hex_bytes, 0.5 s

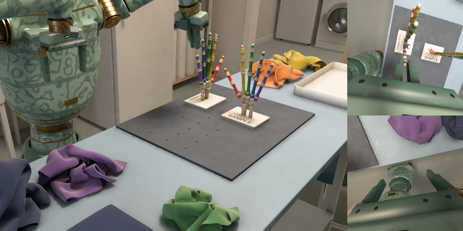R -301 351 1017, 0 100 0, -65 0 -76, 110. L 85 333 1295, 21 95 22, 76 -1 -65, 11. Base. Camera 1391, 1 43 90, 100 -2 0

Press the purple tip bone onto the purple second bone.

8008008008008008000007F37FD8D48CC81D811FFA800800800
